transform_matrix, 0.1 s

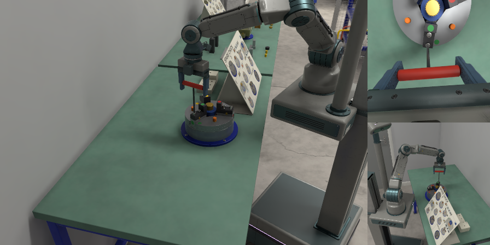R 372 481 1077, 0 2 -100, -99 -11 0, 95. Base. Camera -357 1366 1679, 56 -62 -55, -76 -65 -4
matrix: 0.111 -0.994 -0.004 0.372 -0.994 -0.111 0.015 0.481 -0.015 0.002 -1.000 1.077; gripper: 0.095
base: 0.000 0.000 0.000

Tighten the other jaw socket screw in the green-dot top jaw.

matrix: 0.052 -0.999 -0.003 0.373 -0.999 -0.052 0.014 0.480 -0.015 0.002 -1.000 1.085; gripper: 0.085
